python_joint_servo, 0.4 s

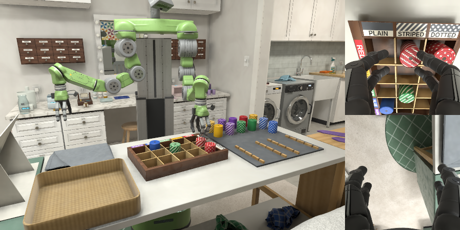R joints 74 -21 77 60 112 156 38, 178 -558 176, 0 0 -100, 100 1 0, 126, tips 18 -74 147, 18 74 147, -18 74 147, -18 -74 147. L joints -5 -10 47 78 115 153 -45, 460 176 113, 0 -1 -100, 96 26 0, 51, tips 18 33 146, 18 -34 146, -18 -34 146, -18 33 146. Torso joints 760. Base. Camera 1569 -197 535, -94 19 -27, 20 98 -1
right.servo_j([1.285, -0.374, 1.335, 1.045, 1.961, 2.728, 0.666])
right.gripper.move(0.126)
right.move_thumb(0.018, -0.074, 0.147)
right.move_index(0.018, 0.074, 0.147)
right.move_middle(-0.018, 0.074, 0.147)
right.move_ring(-0.018, -0.074, 0.147)
left.servo_j([-0.080, -0.181, 0.821, 1.357, 2.014, 2.672, -0.779])
left.gripper.move(0.051)
left.move_thumb(0.018, 0.033, 0.146)
left.move_index(0.018, -0.034, 0.146)
left.move_middle(-0.018, -0.034, 0.146)
left.move_ring(-0.018, 0.033, 0.146)
torso.move(0.760)
base.move(0.000, 0.000, 0.000)

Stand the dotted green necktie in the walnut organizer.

right.servo_j([1.284, -0.358, 1.293, 1.075, 1.951, 2.739, 0.656])
left.servo_j([0.170, -0.321, 0.936, 1.363, 2.045, 2.622, -0.992])
left.move_thumb(0.018, 0.034, 0.146)
left.move_ring(-0.018, 0.034, 0.146)
torso.move(0.764)
